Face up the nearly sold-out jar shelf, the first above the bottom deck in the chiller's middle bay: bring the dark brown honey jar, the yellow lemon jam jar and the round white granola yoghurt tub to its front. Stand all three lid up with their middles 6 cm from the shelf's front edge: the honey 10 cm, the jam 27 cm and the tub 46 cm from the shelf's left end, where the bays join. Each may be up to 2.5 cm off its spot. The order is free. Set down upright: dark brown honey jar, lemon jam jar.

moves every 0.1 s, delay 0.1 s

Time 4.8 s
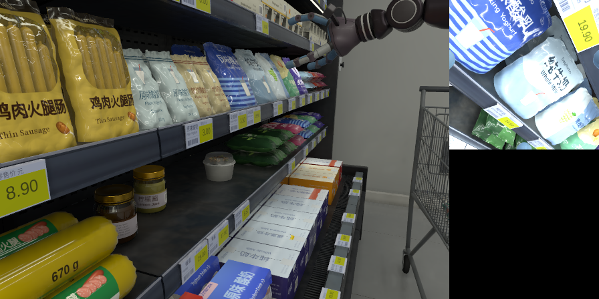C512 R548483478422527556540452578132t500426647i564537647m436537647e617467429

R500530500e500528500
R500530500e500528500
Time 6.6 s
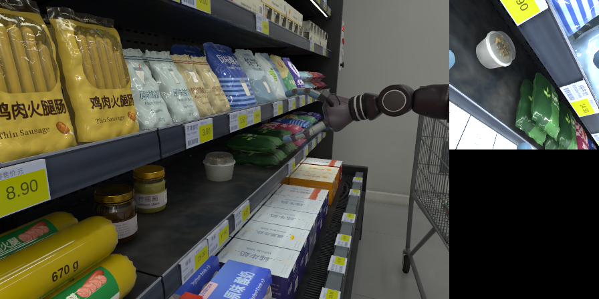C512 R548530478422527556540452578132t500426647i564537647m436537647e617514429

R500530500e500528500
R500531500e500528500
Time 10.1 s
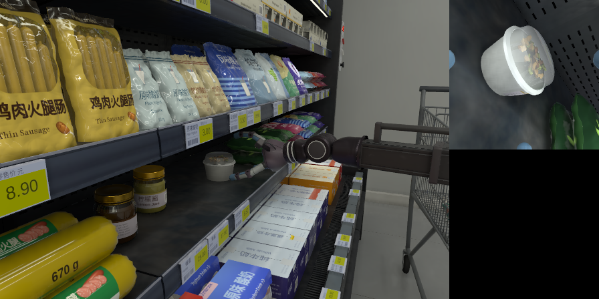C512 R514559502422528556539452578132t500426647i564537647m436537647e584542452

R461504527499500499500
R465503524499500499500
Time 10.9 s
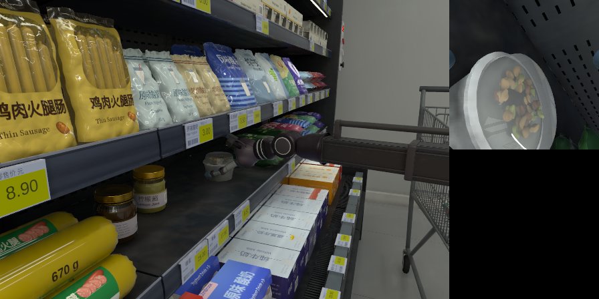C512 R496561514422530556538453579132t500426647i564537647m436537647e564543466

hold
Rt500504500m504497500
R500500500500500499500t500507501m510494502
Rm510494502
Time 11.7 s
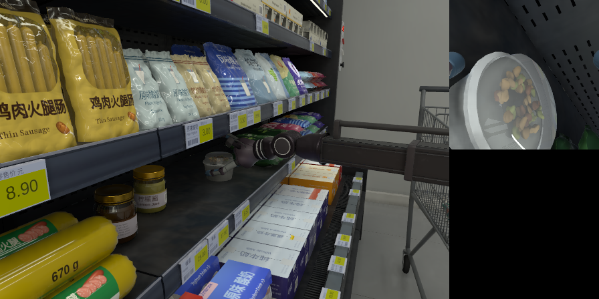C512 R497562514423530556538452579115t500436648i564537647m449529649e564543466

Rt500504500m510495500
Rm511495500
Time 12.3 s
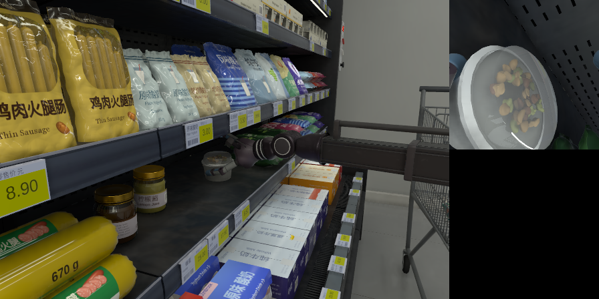C512 R496562514423530556538452579110t500436647i564537647m457528649e564543466

R501498500500500500500t500511501
R502495497501500502500
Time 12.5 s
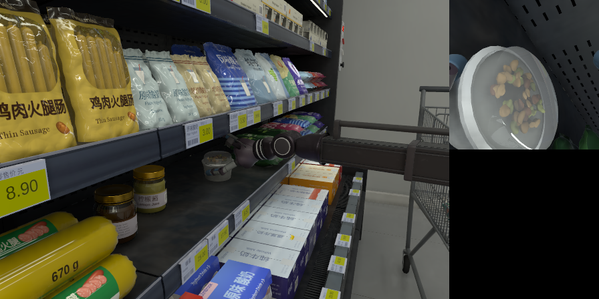C512 R496562514423530556538452579109t500437647i564537647m457528649e564543466

R504492492502499503500
R508491480502498504500
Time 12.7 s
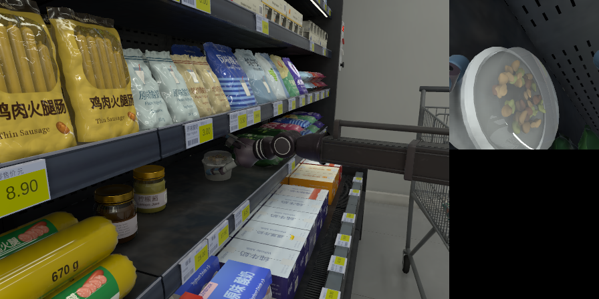C512 R497561514423530556538452579109t500439648i564537647m457529649e565542465

R513492468502498504500
R517494457502497502500
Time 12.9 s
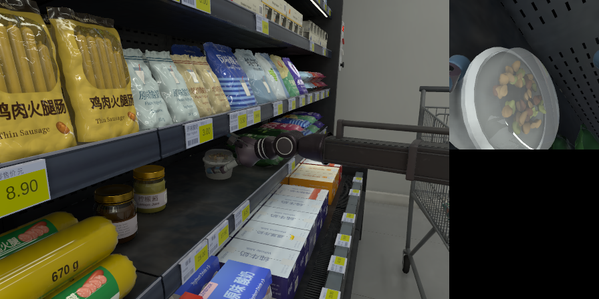C512 R497560512421528555539452579109t500439648i564537647m456529649e566542463

R519497452501497501500
R518502454499496499500
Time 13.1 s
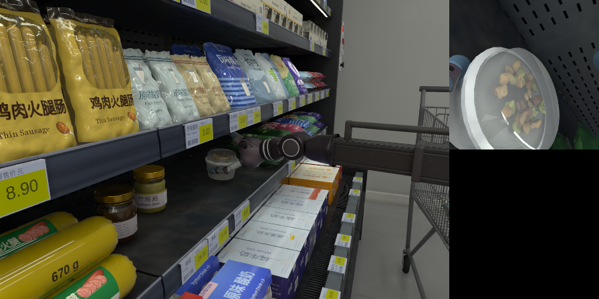C512 R500558505420526555538452579109t500439648i564537647m456529649e570542457

R516506460498497497500
R511510472497497496500
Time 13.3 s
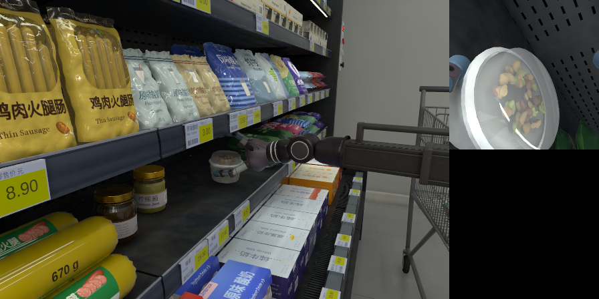C512 R503558497419526553537452580109t500439648i564537647m456529649e574542451

R506511484497499495500
R502508494
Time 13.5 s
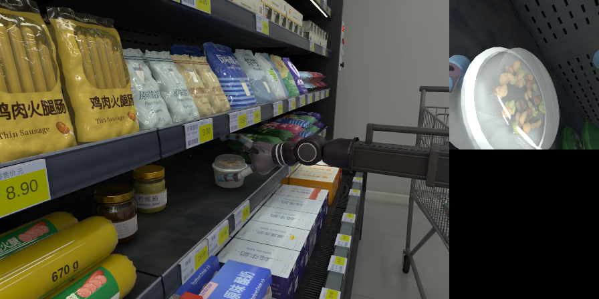C512 R506560491419528551534452581109t500439648i564537647m456529649e577542446

R500504498499500498500
hold
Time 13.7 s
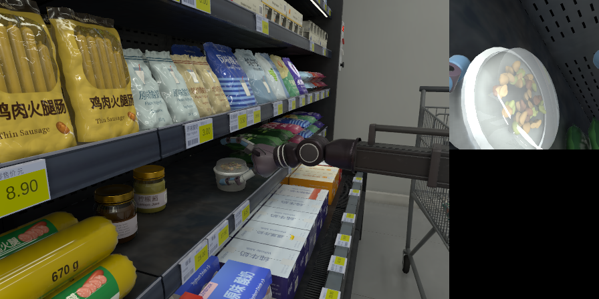C512 R506562489420531550533453582109t500439648i564537647m456529649e577542445

hold
hold
R501501500t500501499m503496500
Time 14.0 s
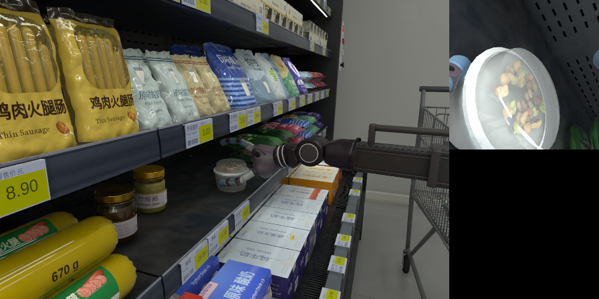C512 R506562489420532550532453582109t500440648i564537647m456530649e577542445

Rt500499500m500499500
R502500499i501501500m499500500
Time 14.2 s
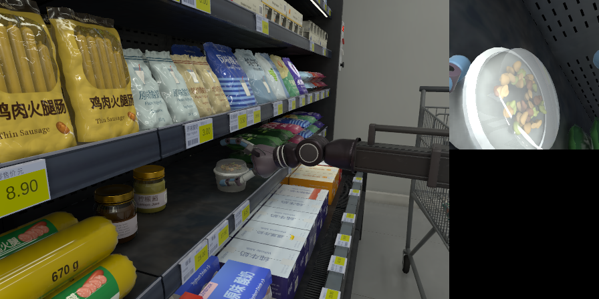C512 R506562489420532550532453582109t500439647i564537647m456530649e577542445

R503500498t500499500i502501500m499501500
R506500496t500499500i501501500
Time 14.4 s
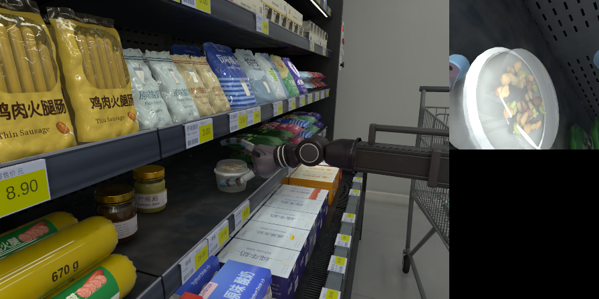C512 R507562489420532550532453582113t500438648i565538646m454531649e577542445

R512500492i499499500
R522498483501500501500i497498500
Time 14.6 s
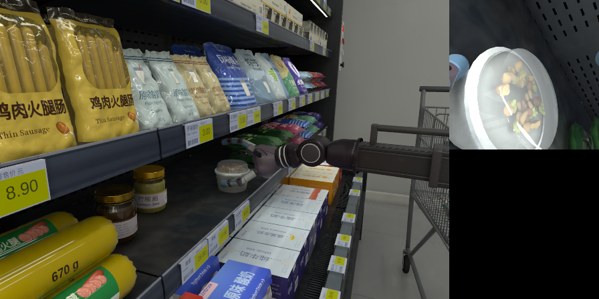C512 R508562488420532550532453582113t500437648i566538646m454531649e578542445

R530495473501499502500i497498500
R526492460502497504500t500496500i497498500m494502500
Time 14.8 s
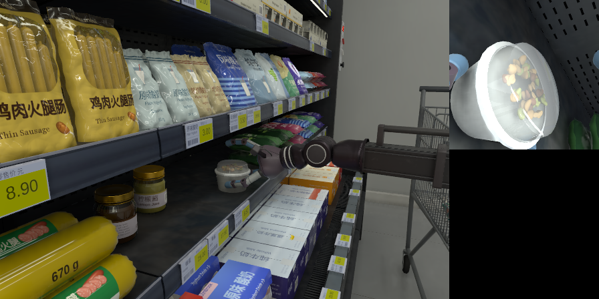C512 R511562486419531550532452582112t500437648i563537647m454531649e581542443

R514490451503495505500i497498500m491502499
R497490445503493504500t500496499i497498500m490502498
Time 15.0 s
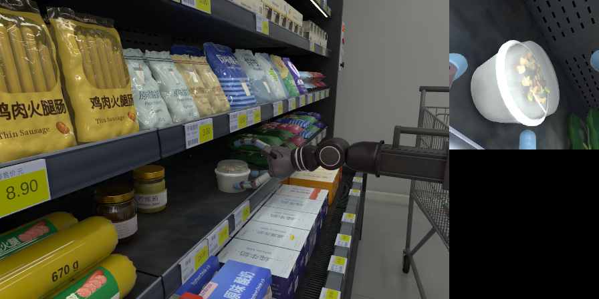C512 R516560476417528548532452582115t500434648i561535647m450533649e589542434

R485492445502492504500m492501498
R475494446501492503500m495501498
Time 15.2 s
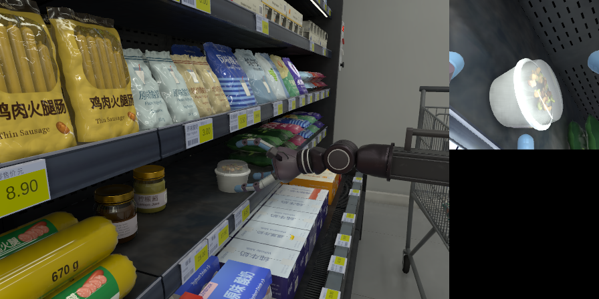C512 R515558469415526546530452582117t500433647i560534647m445533648e590542430

R469496449501492502500
R463497452501492501500
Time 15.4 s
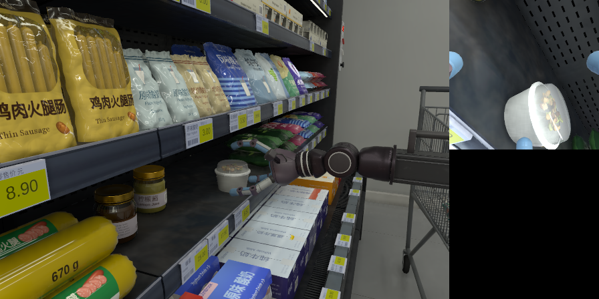C512 R511557460413524542527452583119t500433647i559534647m442534647e588542424

R459498456501492501500
R453498462500493501500m499500500
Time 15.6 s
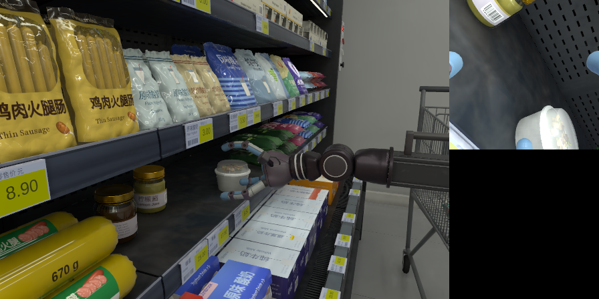C512 R505557451411524538523451584119t500432647i559534647m442534647e584542419

R450499469500493501500
R449499479
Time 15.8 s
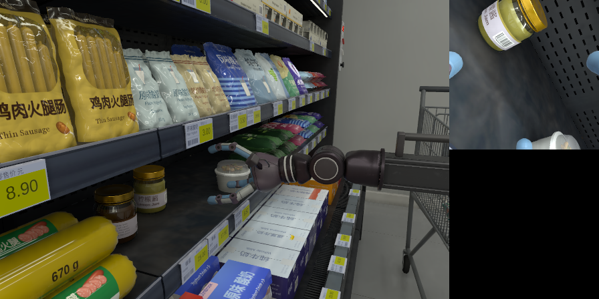C512 R494557444409523534519451585120t500432647i559534647m441534647e574542414

R453500488500496500500
R463500497
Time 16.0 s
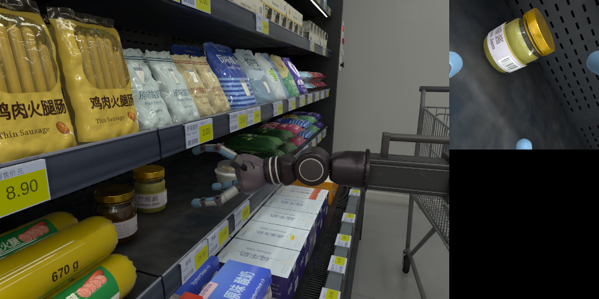C512 R488557441408523532518451585120t500432647i559534647m441534647e570542413

R474500501
R486500502
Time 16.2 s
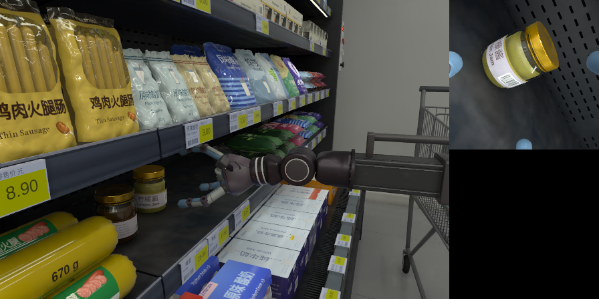C512 R481557441408523531517451586120t500432647i559534647m441534647e563542414

hold
hold
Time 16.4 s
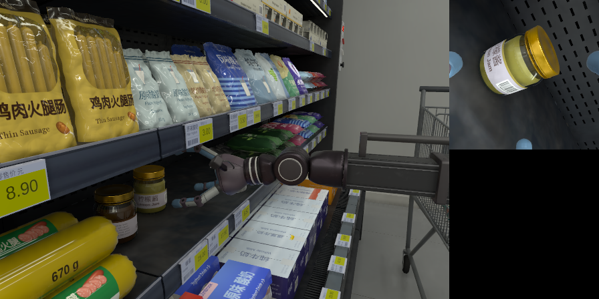C512 R479557441408523531516451586120t500432647i559534647m441534647e559542414

hold
R493500503
R483500506
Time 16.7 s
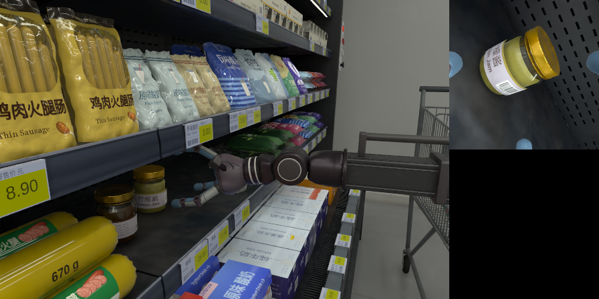C512 R479557441408523531516451586120t500432647i559534647m441534647e559542414

R467500511
R456501515
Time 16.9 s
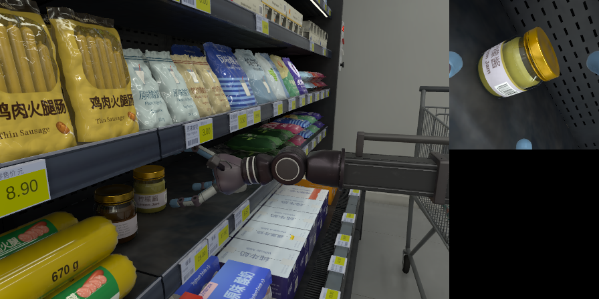C512 R477557442408523531516451586120t500432647i559534647m441534647e557542415

R452501516
R457502515500500499500
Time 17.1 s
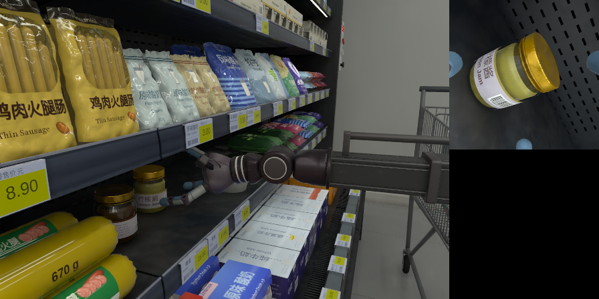C512 R468557445408523531516451586120t500432647i559534647m441534647e546542419

R468501511
R478501508
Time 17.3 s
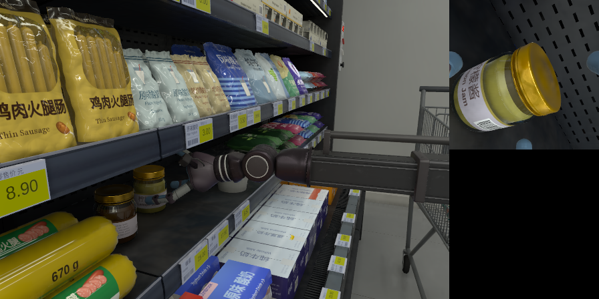C512 R462557447408524531516451586120t500432647i559534647m441534647e542542420

hold
R495500502
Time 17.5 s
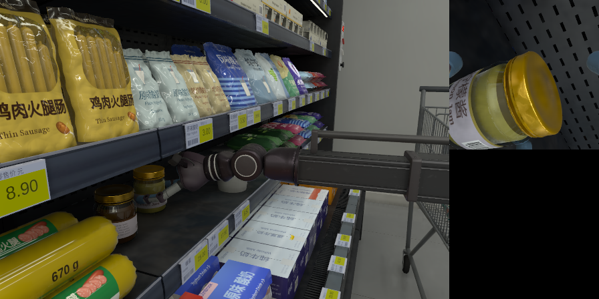C512 R457557448408524531516451586120t500432647i559534647m441534647e537542422

hold
hold
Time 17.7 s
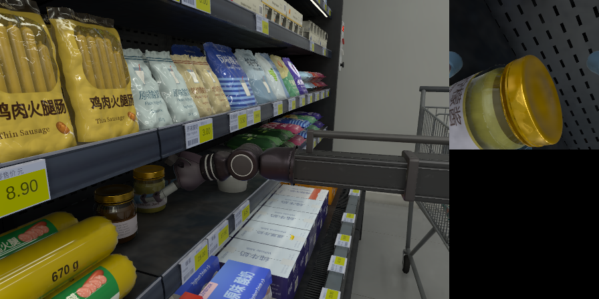C512 R456557449408524531516451586120t500432647i559534647m441534647e536542422

hold
Rt500510500m508496500
Rt500514501m516491502
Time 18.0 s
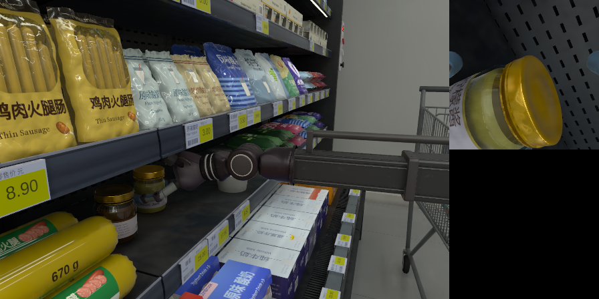C512 R456557449408524531516451586120t500433647i559534647m441534647e536542422

Rt500513500m516491501
Rt500510499m516491500
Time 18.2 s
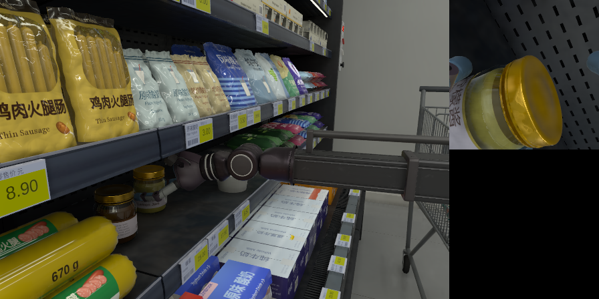C512 R456557449408524531516451586105t500443647i559534647m451528648e536542422

Rt500506499m516491499
Rt500508498m515491498
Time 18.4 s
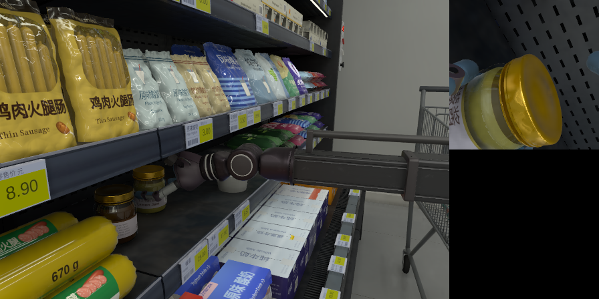C512 R456557449408524531516451586099t500447647i559534647m456526648e536542422

Rt500511498m515490498
Rt500515498m514488498
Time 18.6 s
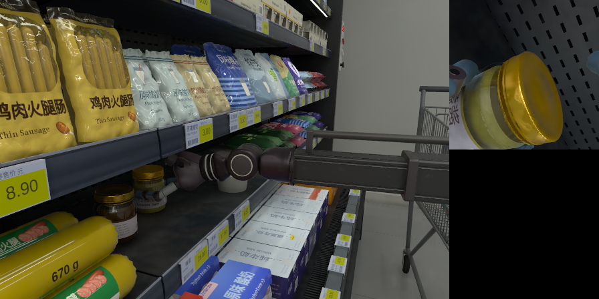C512 R456557449408524531516451586097t500447646i559534647m459526648e536542422

Rt500519497
Rt500521497
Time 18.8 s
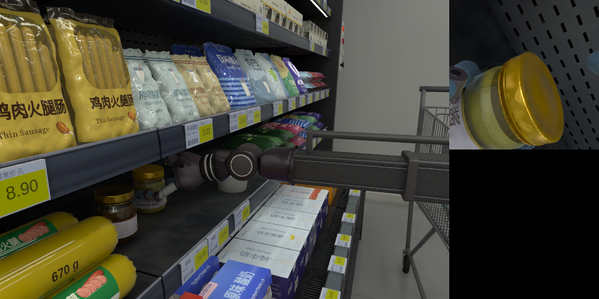C512 R456558449408524531516451586097t500449646i559534647m458526648e536542422

Rt500522498
hold
